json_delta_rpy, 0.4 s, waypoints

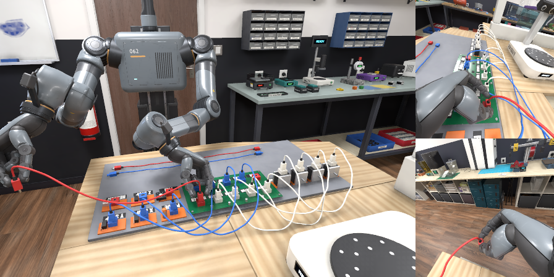R 722 -271 181, 64 26 -72, 11 -96 -25, 0, tips 13 35 123, 24 57 125, 6 45 64, -14 43 56. L 667 109 52, 71 4 -70, 28 -93 23, 11, tips 17 -27 124, 25 -65 125, 6 -44 75, -13 -40 66. Base. Camera 1190 35 444, -90 17 -41, 19 98 -1

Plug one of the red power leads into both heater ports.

{"right": {"position": {"x": -39.3, "y": 44.3, "z": -25.6}, "rotation": {"roll": 0.1, "pitch": 0.1, "yaw": 0.1}, "thumb": {"thumb_x": 5.1, "thumb_y": 12.3, "thumb_z": -3.8}, "index": {"index_x": -1.0, "index_y": -12.5, "index_z": -5.2}, "middle": {"middle_x": 0.0, "middle_y": 0.1, "middle_z": 0.0}, "ring": {"ring_x": 0.2, "ring_y": -0.5, "ring_z": -0.1}}, "left": {"position": {"x": -0.7, "y": 0.2, "z": 0.4}, "thumb": {"thumb_x": 0.0, "thumb_y": 0.4, "thumb_z": 0.1}, "index": {"index_x": 0.1, "index_y": -0.3, "index_z": 0.2}, "ring": {"ring_x": -0.3, "ring_y": 0.0, "ring_z": 0.1}}}
